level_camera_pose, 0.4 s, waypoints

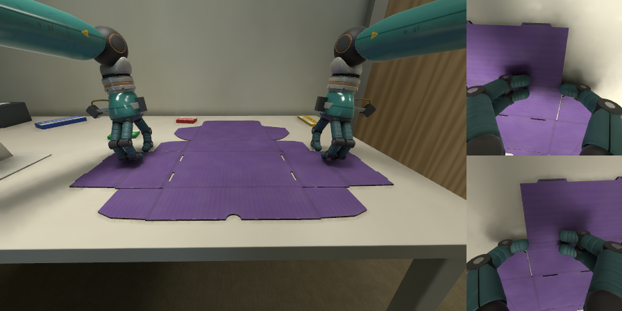R 216 194 434, -12 99 -9, 3 -9 -100, 42, tips 0 -31 130, 12 28 130, -12 29 130. L -220 194 429, 14 99 -9, 1 9 100, 42, tips 0 31 130, 12 -27 130, -12 -29 131. Base. Head 0 24. Camera 197, 0 41 91, 100 0 0
R554549359488599491503491400042t500500500i500500500m500500500 L445549357514599491501509600042t500500500i500500500m500500500 B500500500 E500500

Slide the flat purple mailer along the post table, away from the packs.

R554549342487599490502490400042t500501500i500501501 L445549341514599490501510600042t500500501i500497501
